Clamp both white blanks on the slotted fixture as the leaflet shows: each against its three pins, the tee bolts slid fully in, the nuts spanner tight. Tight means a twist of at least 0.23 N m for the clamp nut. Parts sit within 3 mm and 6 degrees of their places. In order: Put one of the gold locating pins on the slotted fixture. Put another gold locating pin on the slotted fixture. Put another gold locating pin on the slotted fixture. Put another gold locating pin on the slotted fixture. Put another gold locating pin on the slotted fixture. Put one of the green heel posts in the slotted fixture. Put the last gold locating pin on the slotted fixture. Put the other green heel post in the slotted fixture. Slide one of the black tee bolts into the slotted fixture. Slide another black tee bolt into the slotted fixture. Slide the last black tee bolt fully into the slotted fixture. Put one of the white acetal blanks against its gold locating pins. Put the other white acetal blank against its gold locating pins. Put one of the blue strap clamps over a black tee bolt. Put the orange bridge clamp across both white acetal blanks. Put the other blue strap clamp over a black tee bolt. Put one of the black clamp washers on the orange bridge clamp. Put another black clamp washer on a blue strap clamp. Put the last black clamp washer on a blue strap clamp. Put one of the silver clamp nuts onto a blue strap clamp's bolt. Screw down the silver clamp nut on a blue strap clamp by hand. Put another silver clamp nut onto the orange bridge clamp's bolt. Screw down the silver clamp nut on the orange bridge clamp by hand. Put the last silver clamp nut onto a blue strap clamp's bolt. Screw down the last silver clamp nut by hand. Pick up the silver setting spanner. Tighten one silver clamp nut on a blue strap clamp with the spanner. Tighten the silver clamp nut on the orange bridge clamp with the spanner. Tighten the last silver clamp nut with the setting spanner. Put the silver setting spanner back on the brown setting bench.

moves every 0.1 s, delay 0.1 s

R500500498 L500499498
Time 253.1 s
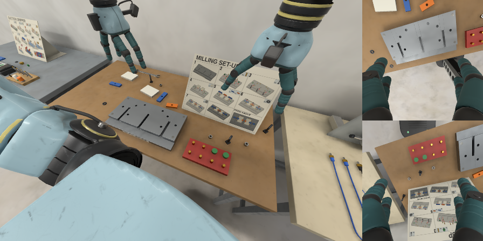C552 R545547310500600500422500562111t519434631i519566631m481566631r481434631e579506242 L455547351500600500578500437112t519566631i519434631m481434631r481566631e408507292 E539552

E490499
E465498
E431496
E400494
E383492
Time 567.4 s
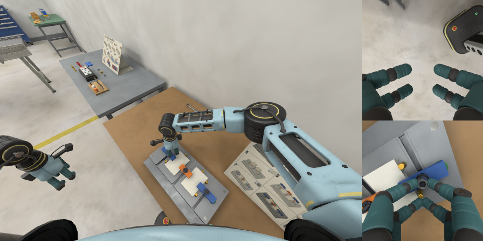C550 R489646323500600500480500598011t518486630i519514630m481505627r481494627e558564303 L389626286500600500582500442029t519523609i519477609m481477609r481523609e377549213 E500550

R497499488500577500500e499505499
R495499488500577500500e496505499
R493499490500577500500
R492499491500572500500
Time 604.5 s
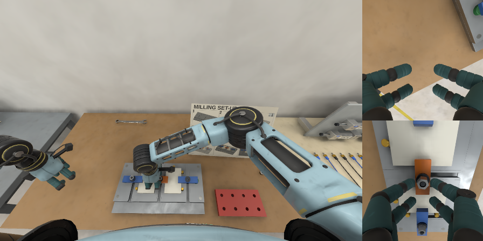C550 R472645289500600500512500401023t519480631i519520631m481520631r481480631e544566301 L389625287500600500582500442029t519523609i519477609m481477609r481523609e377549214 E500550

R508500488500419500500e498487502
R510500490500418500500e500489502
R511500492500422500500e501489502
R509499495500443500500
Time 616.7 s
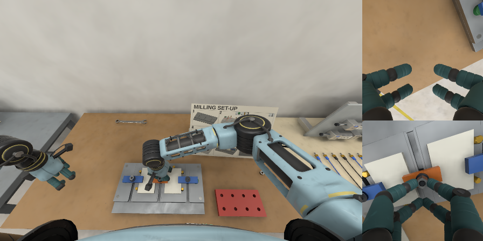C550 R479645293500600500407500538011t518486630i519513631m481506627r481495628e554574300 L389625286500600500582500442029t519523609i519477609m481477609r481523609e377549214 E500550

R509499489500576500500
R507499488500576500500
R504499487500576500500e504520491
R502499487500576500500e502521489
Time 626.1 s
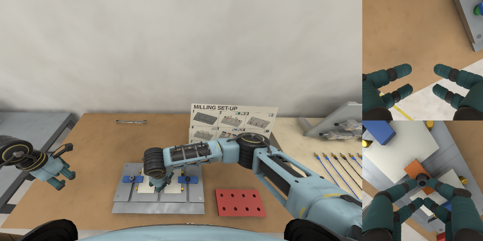C550 R481645286500600500562500579015t518484631i519516631m481508628r481493628e557587294 L389626287500600500582500442029t519523609i519477609m481477609r481523609e377549214 E500550

R501500499t501496501m500510503r500488503
Ri500503499m500508502
R501499499m500506501r500494501
R501492499m500504501r500496501
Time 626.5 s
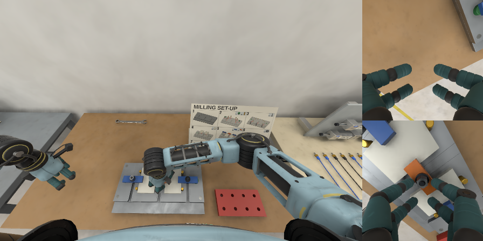C550 R481645286500600500562500578027t519478631i519522631m481518630r481482630e557587294 L389626287500600500582500442029t519523609i519477609m481477609r481523609e377549214 E500550

R503485499500498500500
R513480501500490500500i500500501
R527480503500480500500
R545484505500468500500
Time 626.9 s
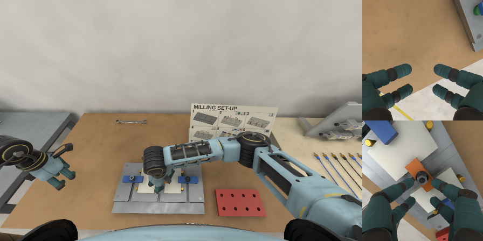C550 R481643286500600500561500579027t519478632i519522630m481521631r481479631e558586295 L389626287500600500582500442029t519523609i519477609m481477609r481523609e377549214 E500550

R561489508500459500500
R575494510500451499500e571473500
R583498511500446499500e579468492
R588499511500443499500e582464482
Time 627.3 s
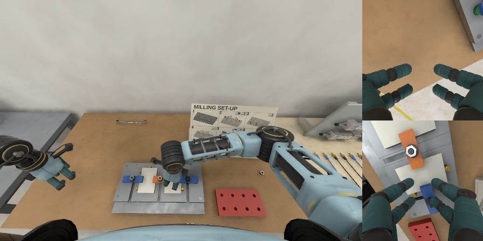C550 R497638289499600500526500597027t519478632i519522631m481521631r481479631e574580296 L389626287500600500582500442029t519523609i519477609m481477609r481523609e377549214 E500550

R589499511499442499500
R590499511499442499500
R590500511500442499500
R590500511500442499500
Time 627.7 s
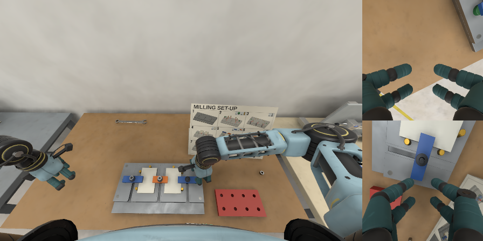C550 R524638293499600500465499594027t519478632i519522632m481521631r481479631e599569289 L389625287500600500582500442029t519523609i519477609m481477609r481523609e377549214 E500550

R590500511500441499500
R590500511500441499500
R590500512500441499500
R590501512500441499500
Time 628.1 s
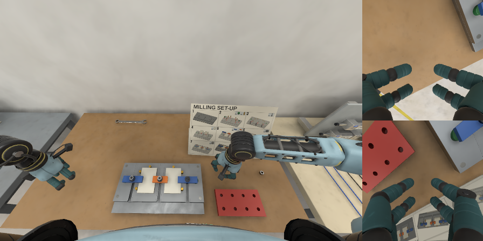C550 R551638297499600500417499556027t519478632i519522632m481521631r481479631e619560269 L389625287500600500582500442029t519523609i519477609m481477609r481523609e377549214 E500550

R590502512500441499500
R589507511500442499500
R586513511500443499500
R577523509501447499500
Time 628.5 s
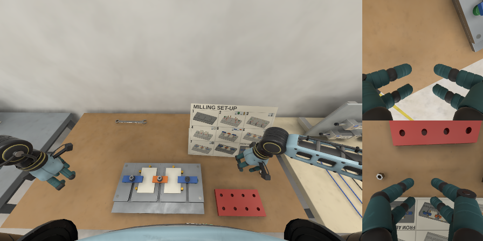C550 R578638301499600500400499496027t519478632i519522632m481521631r481479631e627555249 L389625287500600500582500442029t519523609i519477609m481477609r481523609e377549214 E500550

R564531508501451499500
R546537505501459499500
R529537503501467499500
R515531501501478499500
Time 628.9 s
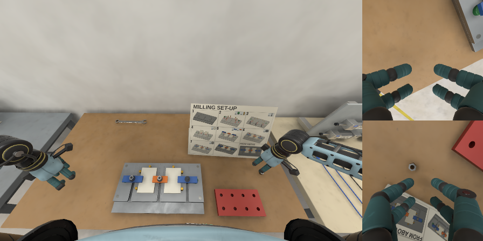C550 R599646304499600500416499445027t519478632i519522632m481521631r481479631e628555244 L389625287500600500582500442029t519523609i519477609m481477609r481523609e376549214 E500550

R507522500
R503513499
hold
hold
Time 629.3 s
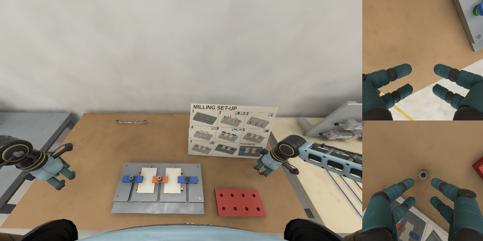C550 R603655305499600500428499430027t519478632i519522632m481521631r481479631e627556246 L389625287500600500582500442029t519523609i519477609m481477609r481523609e377549214 E500550

hold
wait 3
R499500499
hold
hold
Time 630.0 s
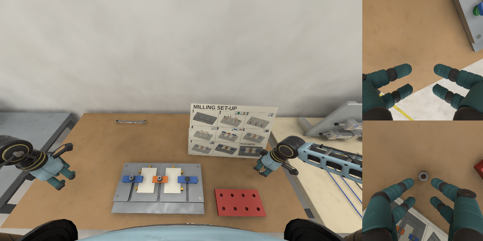C550 R603656304500600500429500430027t519478632i519522632m481521631r481479631e627557247 L389625287500600500582500442029t519523609i519477609m481477609r481523609e377549214 E500550

hold
R498500495500486500500
R497502491500472500500
R497506490500460500500
R497511492500457500500
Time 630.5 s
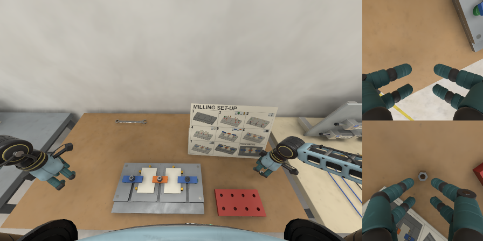C550 R602656304500600500436500423027t519478632i519522632m481521631r481479631e627557246 L389625287500600500582500442029t519523609i519477609m481477609r481523609e377549214 E500550

R498516495500467499500
R499519497e498504512
R500515499e498502510
hold
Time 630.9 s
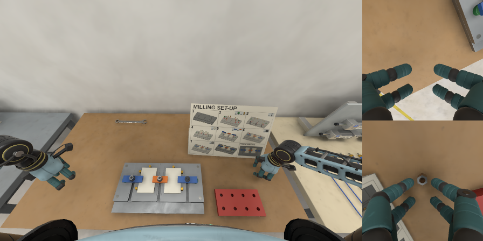C550 R601659302500600500468500405027t519478632i519522632m481521631r481479631e627558248 L389625287500600500582500442029t519523609i519477609m481477609r481523609e377549214 E500550

hold
hold
hold
Rt500500499i500500499
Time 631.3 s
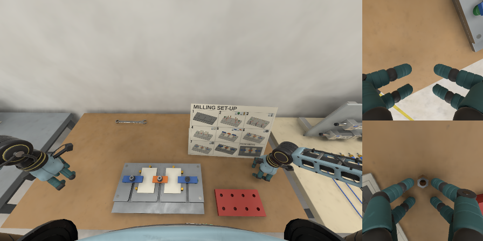C550 R601662302500600500472500404027t519478631i519522631m481521631r481479631e627558249 L389626287500600500582500442029t519523609i519477609m481477609r481523609e377549214 E500550

Rt500506499i500494499m500495500r500505500
hold
Rt500504500i500496500r500505500
Rt500504500i500496500m500495500r500505500
Rt500504501i500496501m500495500r500505500
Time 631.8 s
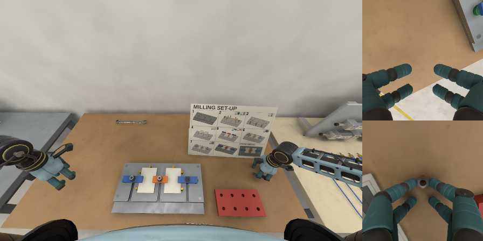C550 R601662302500600500472500404016t519484631i519517631m481517631r481482631e627558249 L389626287500600500582500442029t519523609i519477609m481477609r481523609e377549214 E500550

Rt500501500i500499500m500498500r500503500
Rt500503499i500494498m500495498r500506498
Rt500506497i500489496m500491496r500510496
Rt500508496i500488495m500490495r500511495
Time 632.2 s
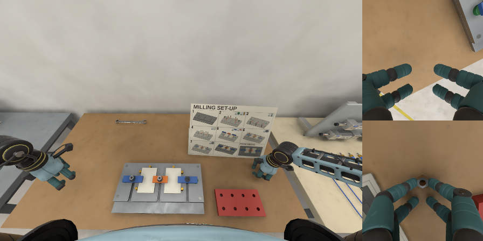C550 R601662302500600500472500404014t519485631i519515631m481513631r481486631e627558249 L389626287500600500582500442029t519523609i519477609m481477609r481523609e377549214 E500550

Rt500509497i500487495m500491496r500510496
R500498499r500506498
R500492499
R500486499500499501500
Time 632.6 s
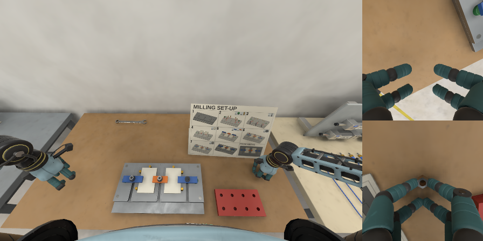C550 R601662302500600500472500404012t519486630i519514631m481506627r481494628e627558249 L389626287500600500582500442029t519523609i519477609m481477609r481523609e377549214 E500550

R499477499500496500500
R495469498500491500500
R487462496500486500500
R477458494500482500500
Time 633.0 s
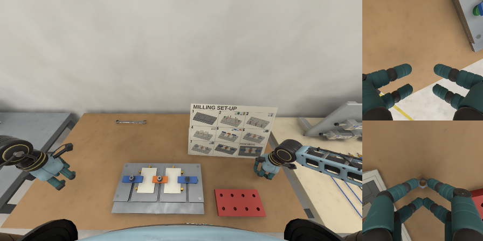C550 R601657302500600500475500403011t519486631i519514631m481506628r481494628e627556246 L389626287500600500582500442029t519523609i519477609m481477609r481523609e376549214 E500550

R463460492500479500500
R450464490500476500500
R440471489499474500500
R434478488499473501500
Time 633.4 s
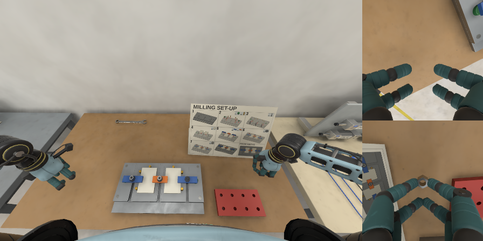C549 R592644300500600501495501400011t519486631i519514631m481506628r481494628e628554242 L389626287500600500582501442029t519523609i519477609m481477609r481523609e376549214 E500550

R431485487499473501500
R430490486500474501500e488506547
R429494485500474501500e483508554
R430497485500474500500e477508561
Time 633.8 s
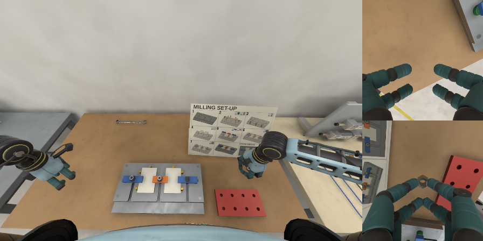C550 R574639297500600500520500402011t519486631i519514631m481506628r481494628e626556252 L389626287500600500582501442029t519523609i519477609m481477609r481523609e377549214 E500550

R430498485500473500500
R429499486500473501500
R429499486500473501500
R429500486500474501500
